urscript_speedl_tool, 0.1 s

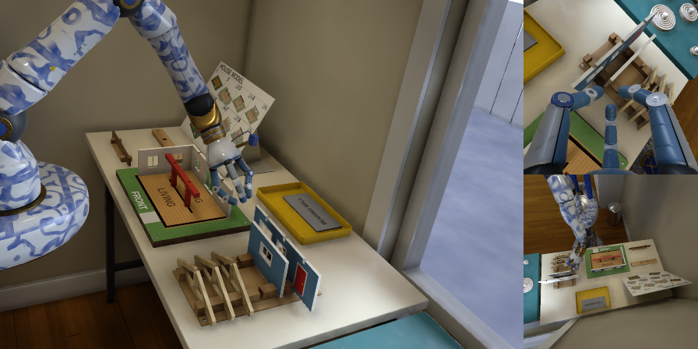R 28 619 1077, 50 79 -35, -68 11 -72, 26, tips 0 -21 146, 18 11 146, -18 11 146. Base. Camera 764, 6 46 89, 99 -13 0

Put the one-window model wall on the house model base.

speedl(in_tool([0.180, 0.010, 0.127, -0.40, -0.10, 0.58]), a=5)
rq_move(209)
set_thumb([0.000, 0.000, 0.000])
set_index([0.000, 0.000, 0.000])
set_middle([0.000, 0.000, 0.000])
set_base([0.000, 0.000, 0.00])
